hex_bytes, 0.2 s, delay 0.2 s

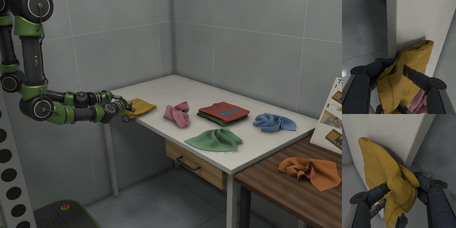R -246 691 1672, 29 66 69, -26 75 -61, 7, tips 0 -11 140, 12 14 144, -12 12 143. L -307 686 1761, 64 66 40, 56 -75 35, 4, tips 0 8 139, 12 -13 143, -12 -13 143. Base. Camera 1479, -2 38 92, 100 5 0

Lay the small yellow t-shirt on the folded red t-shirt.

7FA8047E8800800800FFF8008157FD8007E27F98007F27FC8037EF7F6800800800FFF8007E87F28008147FE8008267FA800800800
